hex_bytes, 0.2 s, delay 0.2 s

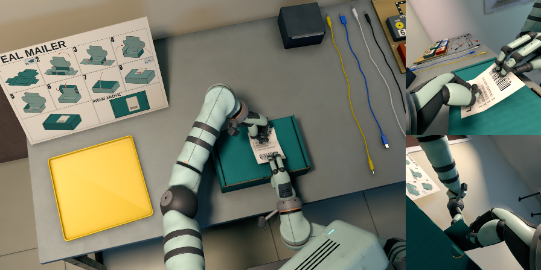R 182 1240 395, -19 43 88, -9 -90 42, 0, tips 14 38 103, 18 46 104, 3 47 104. L 155 1276 460, 11 87 -48, -93 -8 -37, 0, tips 29 -55 86, 17 -35 54, 5 -34 54. Base. Camera 2143, 0 94 35, 100 0 0

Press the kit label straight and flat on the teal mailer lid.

7FC80080B800800800FFF8008008008008008008008008008BB81E7FA800800800FFF800800800800800800800800800800800800
